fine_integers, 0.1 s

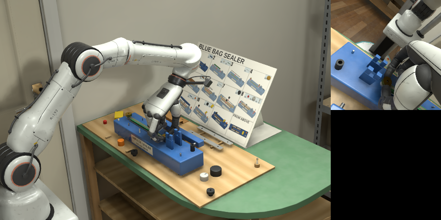R 582 -12 75, -2 -1 -100, -100 -6 2, 6, tips 20 47 154, 27 84 156, 9 64 89, -14 61 80, -31 59 73. Base. Camera -321 -1293 960, 52 73 -44, 80 -60 -5
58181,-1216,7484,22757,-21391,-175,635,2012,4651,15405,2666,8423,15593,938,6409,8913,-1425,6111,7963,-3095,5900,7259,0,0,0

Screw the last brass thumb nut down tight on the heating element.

58177,-1192,7490,22435,-21825,-113,0,2913,6251,14705,2845,6978,14870,940,6353,8944,-1446,6156,7917,-2989,5807,7316,-13,-15,0
